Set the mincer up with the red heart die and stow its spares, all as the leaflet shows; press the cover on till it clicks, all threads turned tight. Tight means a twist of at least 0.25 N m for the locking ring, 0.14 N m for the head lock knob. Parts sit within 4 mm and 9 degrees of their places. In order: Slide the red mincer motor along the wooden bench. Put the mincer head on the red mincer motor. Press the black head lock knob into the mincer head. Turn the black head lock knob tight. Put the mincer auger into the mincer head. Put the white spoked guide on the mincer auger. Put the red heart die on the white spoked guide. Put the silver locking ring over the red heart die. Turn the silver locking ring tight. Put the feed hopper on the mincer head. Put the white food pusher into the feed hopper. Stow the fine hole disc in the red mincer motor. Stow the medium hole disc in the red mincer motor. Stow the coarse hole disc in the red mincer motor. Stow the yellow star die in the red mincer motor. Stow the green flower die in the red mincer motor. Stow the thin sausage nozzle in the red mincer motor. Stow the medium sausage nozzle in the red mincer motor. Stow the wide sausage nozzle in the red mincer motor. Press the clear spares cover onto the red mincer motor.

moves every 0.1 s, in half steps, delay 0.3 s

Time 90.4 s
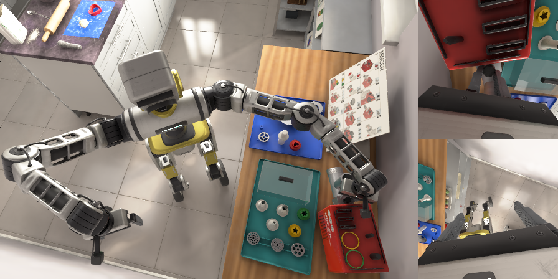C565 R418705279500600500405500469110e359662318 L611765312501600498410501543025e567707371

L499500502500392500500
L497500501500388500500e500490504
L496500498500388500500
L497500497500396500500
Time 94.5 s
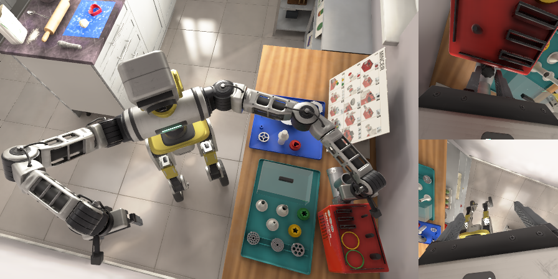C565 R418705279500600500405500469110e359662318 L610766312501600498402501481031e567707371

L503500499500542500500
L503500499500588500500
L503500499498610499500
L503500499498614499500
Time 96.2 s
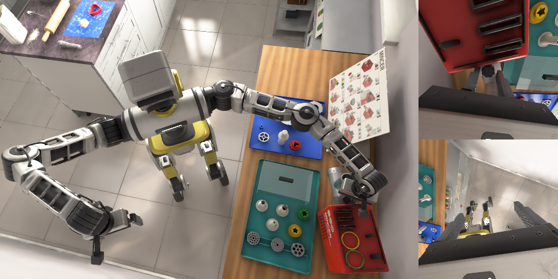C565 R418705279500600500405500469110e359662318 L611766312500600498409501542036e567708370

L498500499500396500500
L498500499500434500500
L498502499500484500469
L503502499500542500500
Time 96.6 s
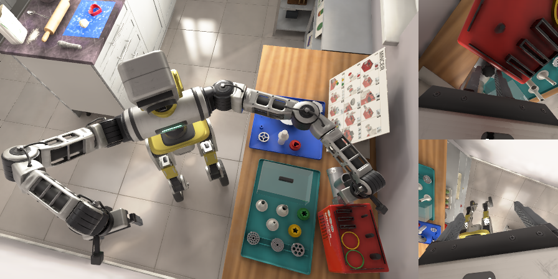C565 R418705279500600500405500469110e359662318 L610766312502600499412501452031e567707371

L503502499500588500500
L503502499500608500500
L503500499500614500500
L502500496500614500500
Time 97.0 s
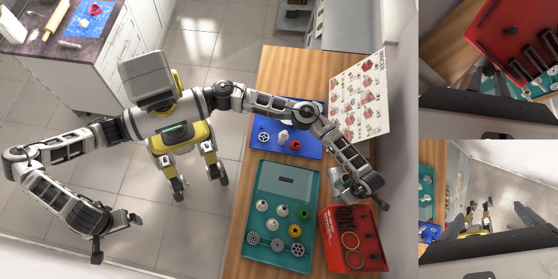C565 R418705279500600500405500469110e359662318 L610766312502600499411501455026e567707371

L502500496500606500500
L499500497500566500500
L496500498500526500500
hold
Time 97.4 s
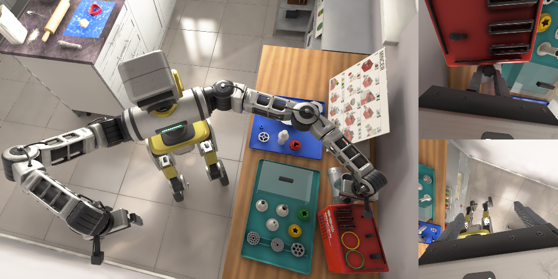C565 R418705279500600500405500469110e359662318 L611766312500600498406501535026e567707371

hold
L494500499500454500510
L492500499499406502506
L496500500498388499500e505492509
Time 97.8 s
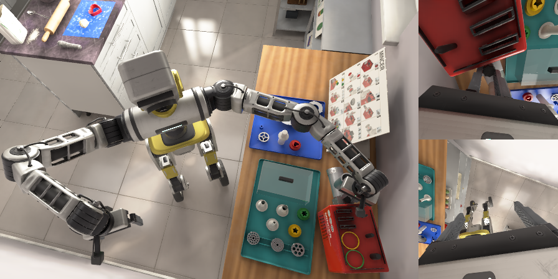C565 R418705279500600500405500469110e359662318 L611766312500600498415501553026e567708370

L497500501500388500500
L498500499500388500500
L496500498500396500500
L498500499500436500500
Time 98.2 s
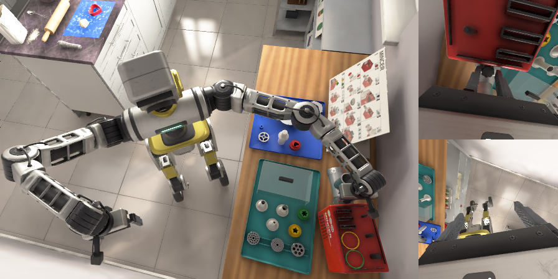C565 R418705279500600500405500469110e359662318 L610766312501600498400501491032e567707371

L500500500500484500469
L503500499498542499500
L504500500500588500500
L503500499500610500500
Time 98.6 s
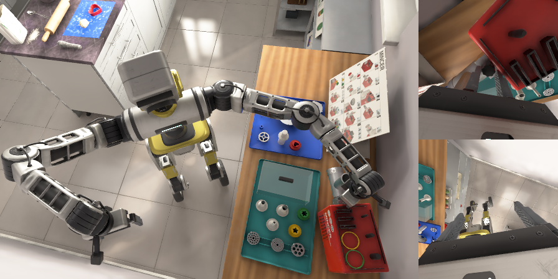C565 R418705279500600500405500469110e359662318 L609766312502600499423501437032e567707371

L503500497500612500500
L502500496500612500500
L502500496498606499500
L499500497499568502500
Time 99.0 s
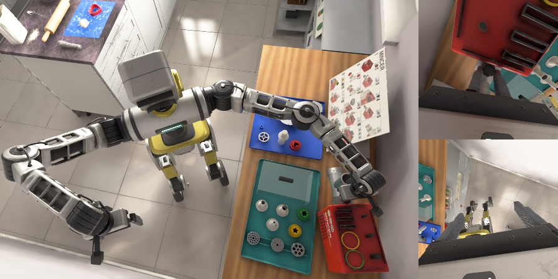C565 R418705279500600500405500469110e359662318 L610766312501600498400501495026e567707372

L496500498500526500500
hold
hold
L495500498499502502510
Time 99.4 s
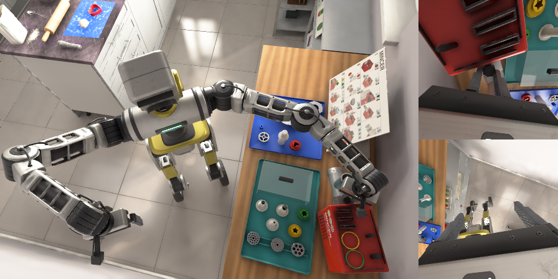C565 R418705279500600500405500469110e359662318 L611766312500600498415501552026e567708370

L496500498499502502505
L498500499500502500500
hold
hold
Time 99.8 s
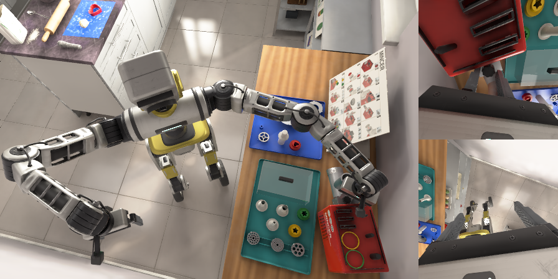C565 R418705279500600500405500469110e359662318 L611766312500600498415501552034e567708370

hold
L500474500
L497446503
L484428512e508462530
L469424526
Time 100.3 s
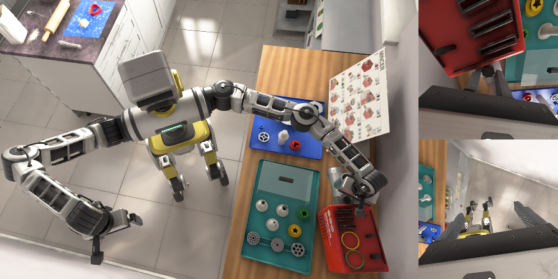C565 R418705279500600500405500469110e359662318 L611766312500600498415501553031e567708370

L450436539
L437456548
L427480555
L424500558
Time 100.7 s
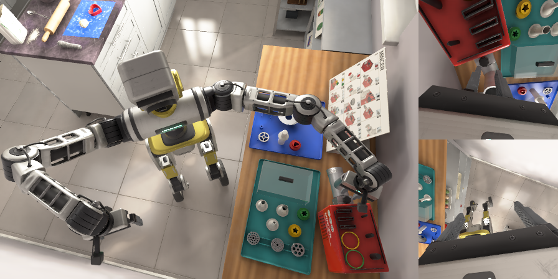C565 R418705279500600500405500469110e359662318 L607752314500600498415501553031e569701377

L427522555
L431542550
L442558542
L454564534
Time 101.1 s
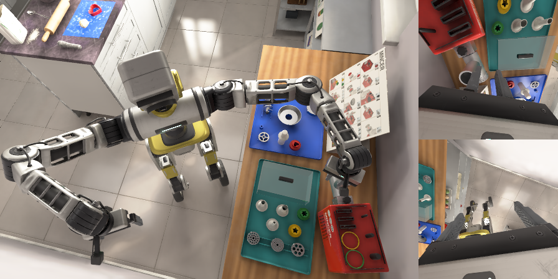C565 R418705279500600500405500469110e359662318 L592746326501600497415502553031e572702396

L470556524
L481540513
L490522507
hold
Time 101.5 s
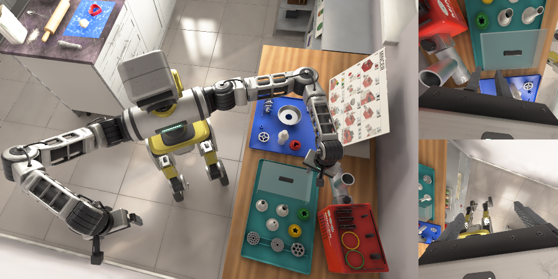C565 R418705279500600500405500469110e359662318 L580757335500600498415502553031e572707408

hold
hold
B498500499
B491500496
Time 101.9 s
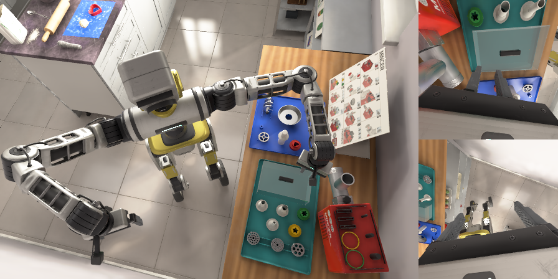C565 R418705279500600500405500469110e359662318 L577763337500600498415501553031e572708410

B480500491
B470500486
B461501481
B453501477
R499500502 L500500500 B445501474
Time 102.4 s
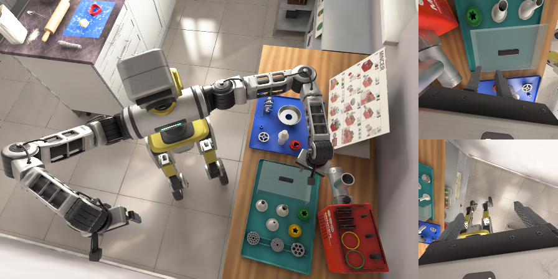C565 R416705283500600500405500470110e356662323 L575763339500600498416501554031e571708412

B440501472
B436502470
L500500500 B433502468
B432502468
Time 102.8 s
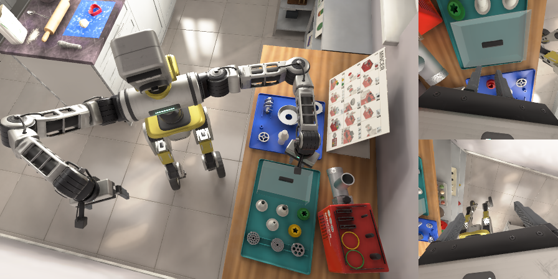C565 R403705304500600500403500476110e346662348 L566763349500600498420501560031e566708423

B433502468
B435502469
B439502470
B444502473
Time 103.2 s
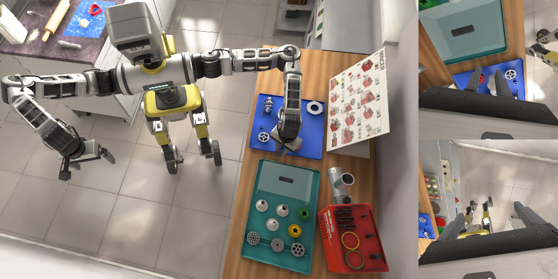C565 R387705336500600500401500486110e335662385 L553762365499600498426501567031e560708438

B451501476
B458501480
B467501484
R502500496 B476500489
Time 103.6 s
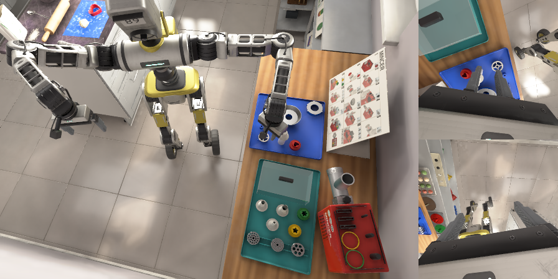C565 R374705368500600500400500495110e327662421 L543762382499600498432501574031e557708453

L503502499 B487500494
B497500500
B505500508
B511500519
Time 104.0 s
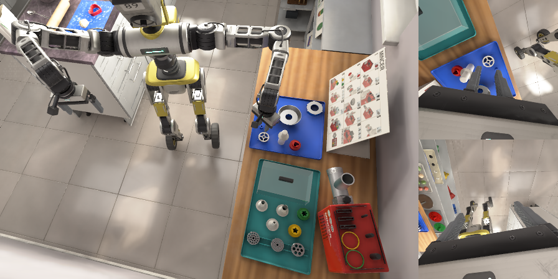C565 R369705386500600500400500500110e324662441 L538762391499600498436501577031e555708462

B517500530
B522501541
R503502497 L502502501 B527501550
B532502558
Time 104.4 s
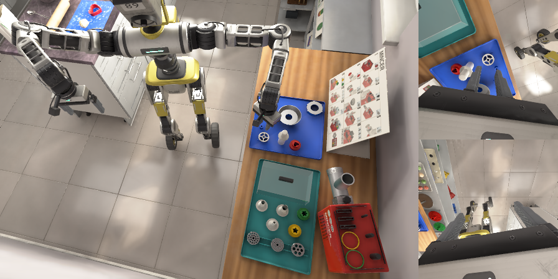C565 R371705383500600500400500498110e326662437 L540762393499600498434501575031e556708464

B536502565
R501500498 B539503571
B541503575
L502500501 B543503578
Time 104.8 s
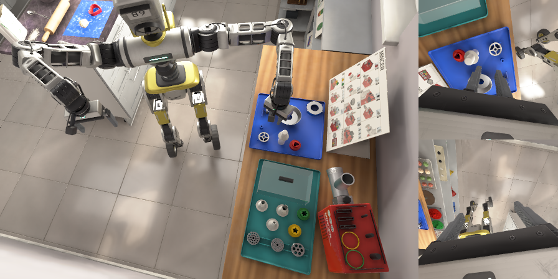C565 R385705367500600500401500485110e335662411 L552762398499600498426501567031e559708472

R502500501 B543503579
B542503578
B541503575
B539503571
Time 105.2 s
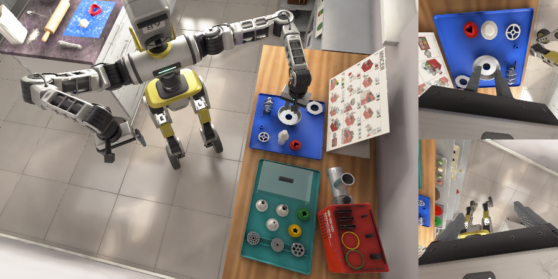C565 R419705341500600500408500461110e356662375 L572763412500600498411501546031e561708485

B536502565
B532502558
B528501550
L498500499 B522501540
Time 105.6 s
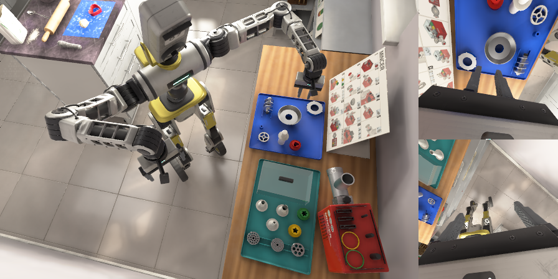C565 R455705325500600500419500441110e386662344 L588762429500600498403501525031e560708497

R497500501 B516500530
R496498500 B510500519
R496498500 L498498499 B505500509
hold
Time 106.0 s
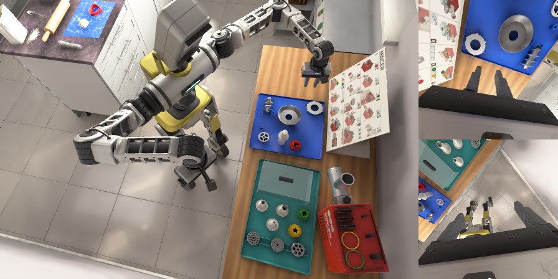C565 R481705319500600500429500430110e410662327 L596763443501600498400501510031e558708506

hold
L500500500
hold
hold
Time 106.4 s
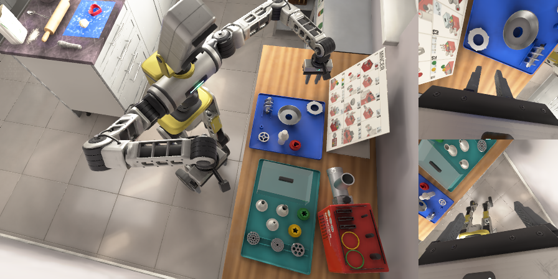C565 R486705318500600500432500427110e415662324 L597763446501600498400501506031e557708507

L495492502494506495500
L485486504487514490500
L458504510482522492500
L433528514477526497500
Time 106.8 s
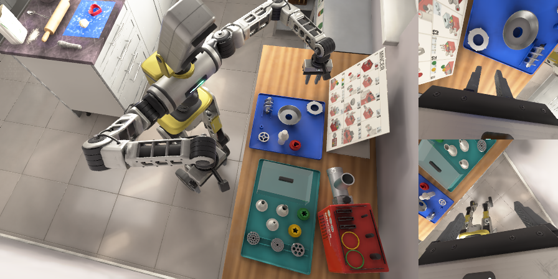C565 R486705319500600500432500427110e415662324 L597762446501600498400501507031e557708507

L415544514475524502500
L407552513472520505503
L404556510470514508500e412522555
L403556507470508513500e415524543
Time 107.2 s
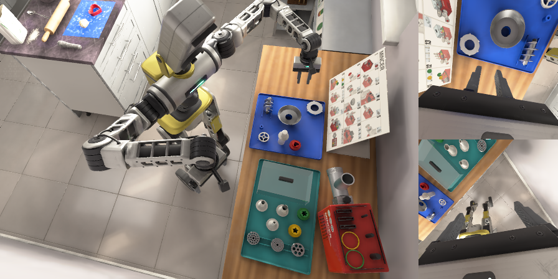C565 R486705319500600500432500427110e415662324 L587765448505598482403509522031e548711517

L409556503469498515500e416520535
L420556502470492517500e427514526
L443548501479492517500e457508514
L465536500490494513500e483506503
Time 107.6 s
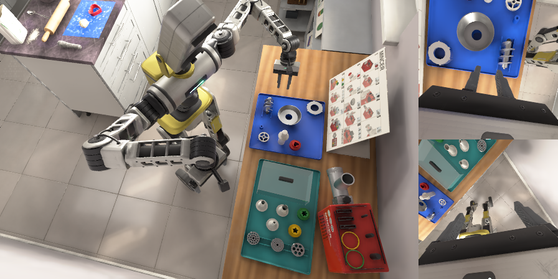C565 R486705319500600500432500427110e415662324 L566777450496592461404508528034e530716529

L483520499496496509500
L494508499498498504500
hold
hold
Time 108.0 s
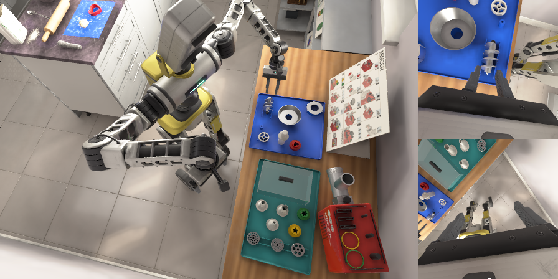C565 R486705319500600500432500427110e415662324 L555786450489585449403501522034e519718533

L500500500
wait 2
L501520503
L501538507
L502546505
L501542503e530484492
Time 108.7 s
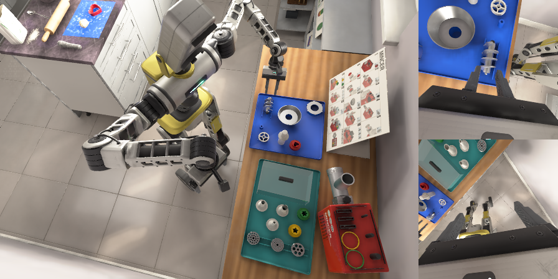C565 R486705319500600500432500427110e415662324 L554787450488585448402500522034e519719533

L499532497e533480491
L499520493e526490490
Le513494495
L500502500
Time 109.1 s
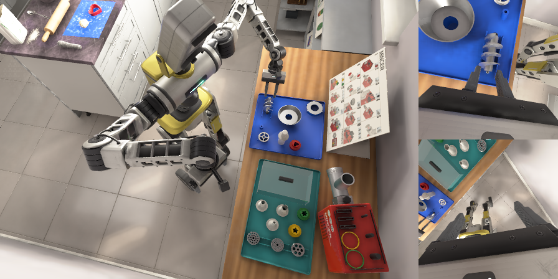C565 R486705319500600500432500427110e415662324 L555796451488585448402500522034e523717531

hold
hold
L499500497500500500466
hold
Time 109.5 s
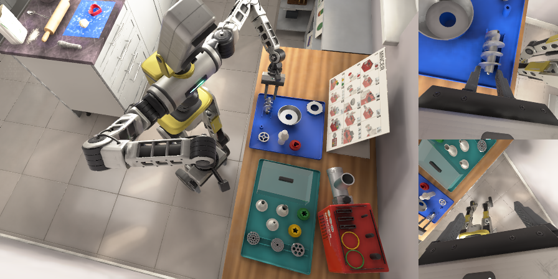C565 R486705319500600500432500427110e415662324 L554798450488585448402500522034e527715530

L500500500
hold
hold
hold
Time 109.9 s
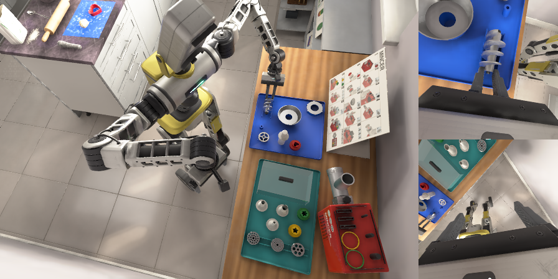C565 R486705319500600500432500427110e415662324 L554798450489585448402500522019e527715530

L500476500e493484506
L503450499501502498500e486480507
L519436491501504487500e481488509
L540434479501508474500e492498503
L553438456497510468500e516502494
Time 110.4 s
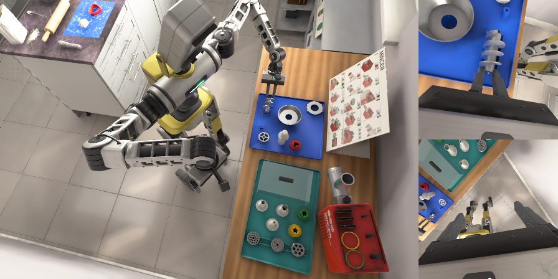C565 R486705319500600500432500427110e415662324 L554795450489585449402500522019e527714531

L556448433495508467500e542502484
L556458418492504468500e561504470
L554462408488502473500e569504463
L549466404484498477500
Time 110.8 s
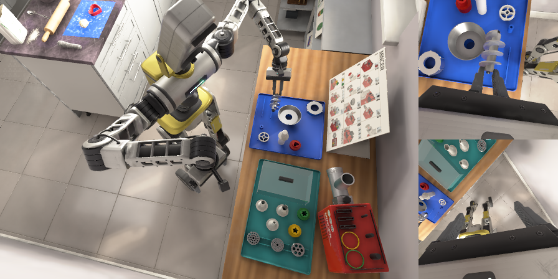C565 R486705319500600500432500427110e415662324 L563782443502586449406519527019e526713531

L546470402481496478500
L545472400480492482500
L545474400480488487500
L545476400478486490500
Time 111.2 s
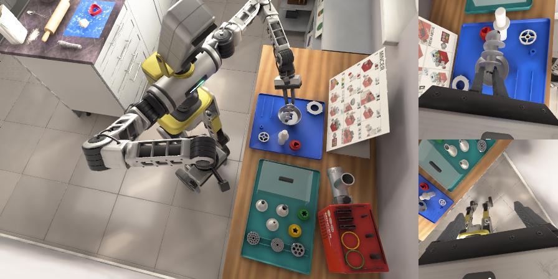C565 R486705319500600500432500427110e415662324 L575774423518579442411539525019e541713523

L545478400476484494500
L544480401476480496500
L542484401474478499500
L540490402477476503500e544512412
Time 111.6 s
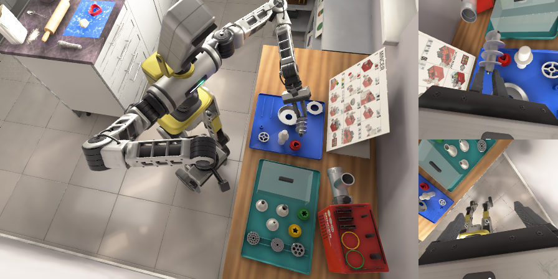C565 R486705319500600500432500427110e415662324 L583769404529569434414549513019e556711509

L536496409480478504500e535518413
L527502429486484502500e523518429
L514508454492490503500
L506504476
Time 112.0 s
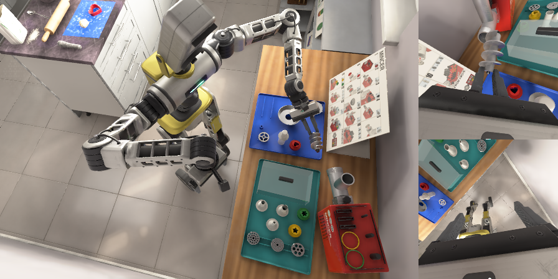C565 R486705319500600500432500427110e415662324 L593766379542555428414550488019e567713490

L503502493
hold
L500500500
hold
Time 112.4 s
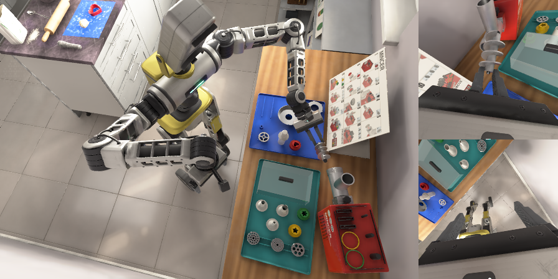C565 R486705318500600500432500427110e415662324 L596767370545553428414547481019e571715478

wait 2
L517514501509500500500
L534530502520500500500
L548542501528500501500
L549544498530500502500
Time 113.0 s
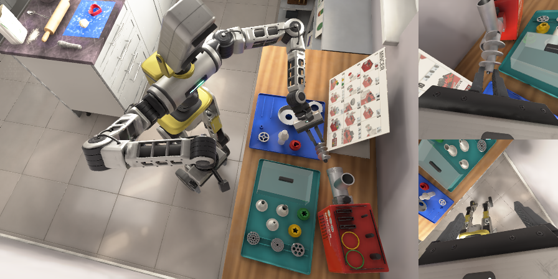C565 R486705319500600500432500427110e415662324 L596767370545553429414547481019e571715478

L542532479522500501500
L526518461513500499500
L511508455
L505500460
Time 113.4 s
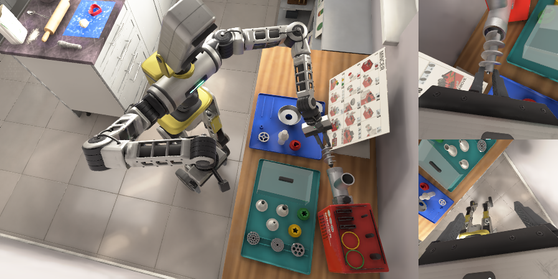C565 R486705319500600500432500427110e415662324 L606776369544567441413549491019e572712470

L501498472500498500500e499492469
L500496480e498492479
hold
hold
